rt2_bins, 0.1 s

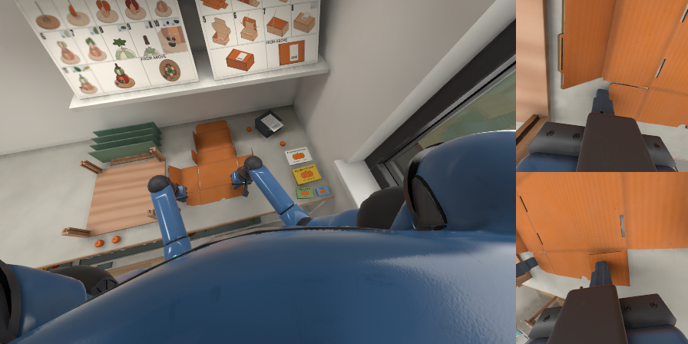R 433 20 27, 6 42 -90, 0 -91 -42, 0. L 430 281 13, 7 -1 -100, 1 -100 1, 0. Base. Camera 91 -15 830, 44 -11 -89, -23 -97 0

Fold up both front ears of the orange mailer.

0 128 129 124 128 128 128 255 128 127 128 128 128 128 255 128 128 128
